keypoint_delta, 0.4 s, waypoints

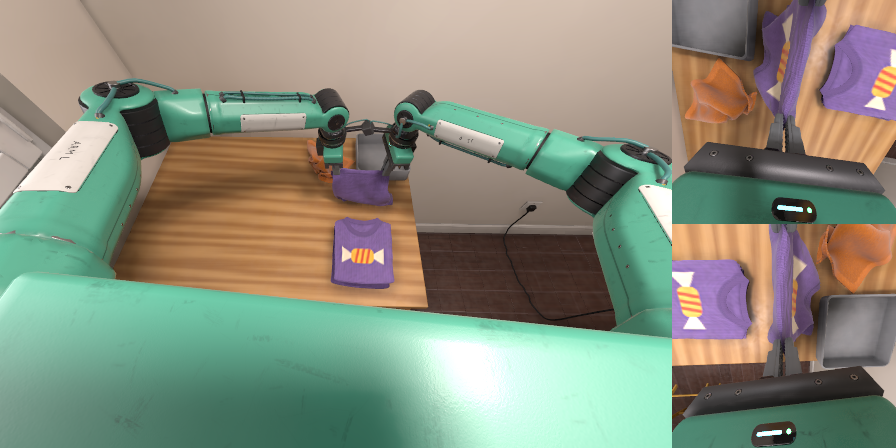R 146 591 519, -14 99 4, -14 -6 99, 5. L 1 591 525, 7 100 7, -2 7 -100, 5. Base. Head 6 60. Camera 765, 0 87 50, 100 0 0

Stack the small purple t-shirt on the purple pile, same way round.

R493553325485495552492489541 L487552327501496548501489537 B500500500
